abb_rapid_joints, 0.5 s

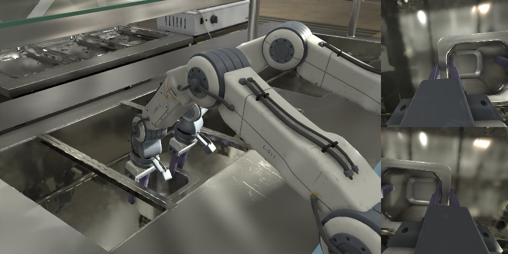R joints -11 59 77 -5 27 16, 871 -84 748, 29 1 -96, -1 -100 -2, 22. L joints -12 60 75 -6 28 16, 873 70 748, 29 -1 -96, -2 -100 1, 22. Torso joints 628. Camera 220 621 1370, 58 -69 -44, -77 -64 -1
T_ROB_R: MoveAbsJ [-10.7,59.3,76.6,-5.2,27.2,15.8], vmax, fine, tool0;
T_ROB_R: g_MoveTo 21.7;
T_ROB_L: MoveAbsJ [-12.1,59.9,75.2,-5.8,28.1,15.9], vmax, fine, tool0;
T_ROB_L: g_MoveTo 21.9;
Set_torso [627.8];

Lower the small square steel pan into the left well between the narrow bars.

T_ROB_R: MoveAbsJ [-11.2,60.4,75.9,-8.4,27.2,18.7], vmax, fine, tool0;
T_ROB_R: g_MoveTo 43.7;
T_ROB_L: MoveAbsJ [-12.2,61.1,74.3,-6.9,28.2,17.0], vmax, fine, tool0;
T_ROB_L: g_MoveTo 44.0;
